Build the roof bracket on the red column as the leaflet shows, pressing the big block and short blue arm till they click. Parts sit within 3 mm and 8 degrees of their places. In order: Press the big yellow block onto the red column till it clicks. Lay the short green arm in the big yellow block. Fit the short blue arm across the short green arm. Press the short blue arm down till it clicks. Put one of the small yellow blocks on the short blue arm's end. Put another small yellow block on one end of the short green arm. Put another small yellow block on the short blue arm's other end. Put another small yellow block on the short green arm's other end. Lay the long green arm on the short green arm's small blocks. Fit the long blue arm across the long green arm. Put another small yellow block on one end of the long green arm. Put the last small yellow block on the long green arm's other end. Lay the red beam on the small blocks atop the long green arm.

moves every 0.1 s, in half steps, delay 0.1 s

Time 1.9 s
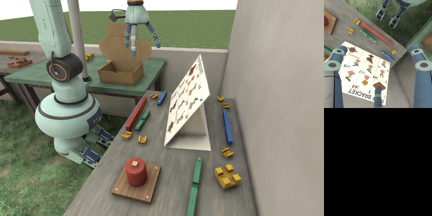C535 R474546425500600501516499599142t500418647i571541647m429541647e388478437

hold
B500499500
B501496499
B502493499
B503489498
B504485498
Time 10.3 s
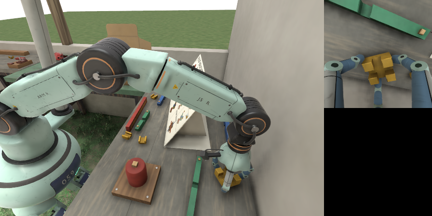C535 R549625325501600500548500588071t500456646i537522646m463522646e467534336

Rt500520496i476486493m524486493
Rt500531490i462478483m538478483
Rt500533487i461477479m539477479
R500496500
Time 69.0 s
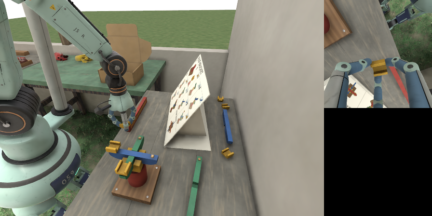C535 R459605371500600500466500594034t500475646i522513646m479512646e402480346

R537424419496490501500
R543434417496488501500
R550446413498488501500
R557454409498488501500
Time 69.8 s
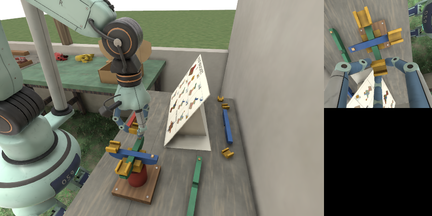C535 R481582335499600499451501587034t500475646i522513646m479512646e406481344

R546516441498494501500
R532532460498496499500i492493496
R517534479
R507530494
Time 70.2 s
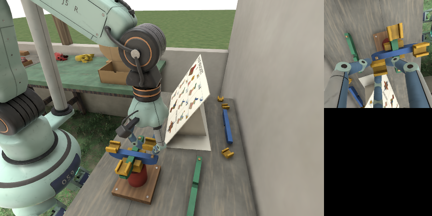C535 R490586323499600498447501585034t500475646i522512646m479512646e416484341

R500518500
hold
R500500500
hold
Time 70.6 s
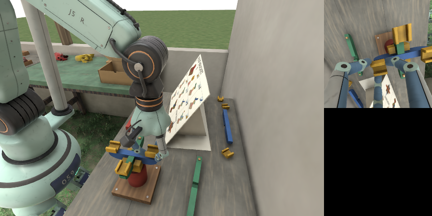C535 R490589323500600498447502585034t500475646i522512646m479512646e416485341

hold
R499502502
R499506502
R499508502500502500500
R501508502i492494496m506495497
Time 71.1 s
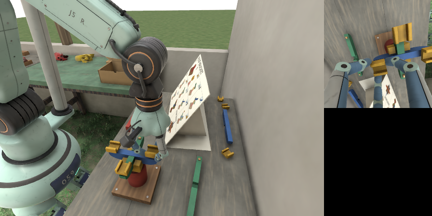C535 R490590323500600498447502585034t500475646i522512646m479512646e417485341

R500508500
R500510500
R498508501
R500506500
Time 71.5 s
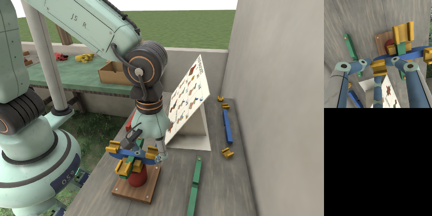C535 R490592324500600498448502585034t500474646i522512645m479512646e418485341

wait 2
R500500500
hold
Rt500506498i494496498m505496498
Rt500502499i498499499m502499499
Rt500499500i501500500m499501500
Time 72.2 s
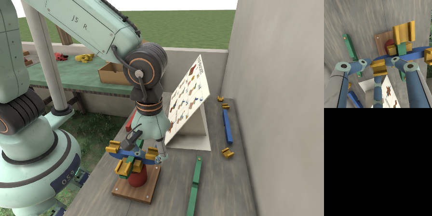C535 R490592323500600498448502585034t500474646i522512646m479512646e418485341

Rt500497500i503501500m497502500
Rt500497500i503501500
hold
Rt500498500i501501500m497501500
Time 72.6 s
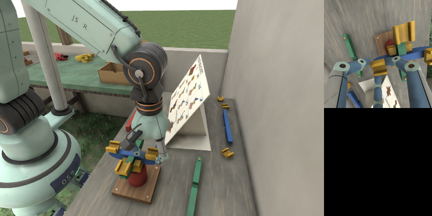C535 R490592323500600498448502585041t500471646i525513646m476514646e418485341

Ri501502500m497502500
R500496500t500498501i501502501m497502501
R500482500
R500466500i501501501
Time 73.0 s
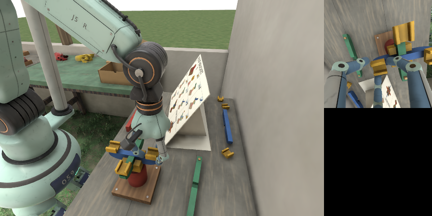C535 R490591323500600498448502585046t500469647i527515646m473515646e417485341

R498456501
R500454500
R500462500
R500474500
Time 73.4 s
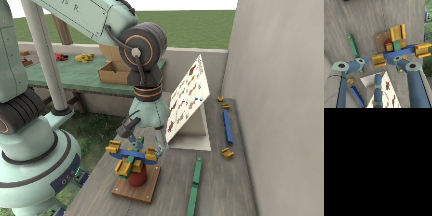C535 R490582323500600498448502585047t500468647i527516647m473516647e413483342

R500486500
hold
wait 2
R502496499
R502484499e500486500
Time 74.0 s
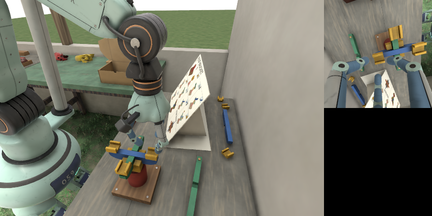C535 R490580323500600498448502585047t500468647i527516647m473516647e412483342

R500470500e500468500
R502456499e498456501
R502446499e496454501
R502448499e496454501
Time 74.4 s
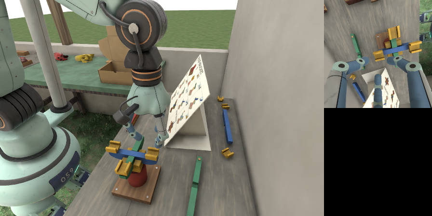C535 R490572323500600498448502585047t500468647i527516647m473516647e412475342

R502454499e500454500
R502456499500500500500e500454500
R502458499e500454500
R500460500e502452499
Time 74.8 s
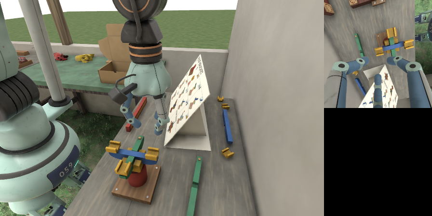C535 R490561323500600498448502585047t500468647i527516647m473516647e412465342

R500460500e502450499
R500462500e504450499
R500474500e508452498
R498488501e508464498
